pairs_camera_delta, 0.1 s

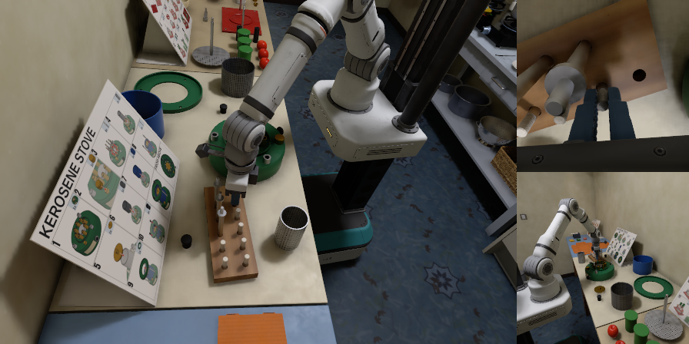R -58 65 839, -12 67 73, 8 -73 68, 10. Base. Camera 722, 13 -67 -73

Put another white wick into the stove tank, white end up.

position x=+1 y=-4 z=-5 rotation rx=-0.1 ry=+0.0 rz=+0.0 grip=-10
